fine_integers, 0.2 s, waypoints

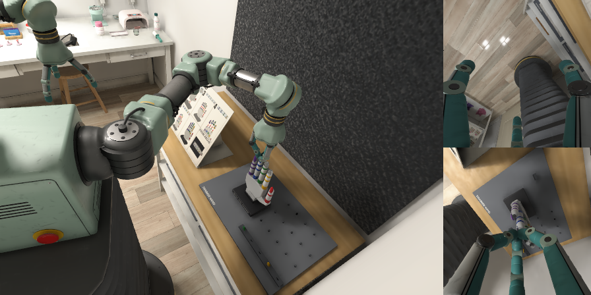R 129 -598 257, 0 0 -100, -69 -72 0, 0, tips 0 -7 146, 8 4 146, -7 4 146. L 482 -13 337, 0 0 -100, 0 -100 0, 142, tips 0 82 147, 71 -41 147, -71 -41 147. Base. Camera -326 -276 820, 65 -26 -71, -27 -96 11
12892,-59837,25674,-29129,11706,14,0,0,-673,14617,774,422,14601,-653,361,14627,48187,-1330,33656,-31400,-10,28,14210,0,8201,14657,7110,-4105,14652,-7109,-4104,14653,0,0,0

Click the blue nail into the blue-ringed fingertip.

12984,-59851,25126,-29141,11705,1,0,0,153,14199,-304,-173,13940,509,-292,13871,48200,-1344,33652,-31412,-9,27,14210,0,8202,14656,7110,-4105,14653,-7109,-4104,14653,1,0,2
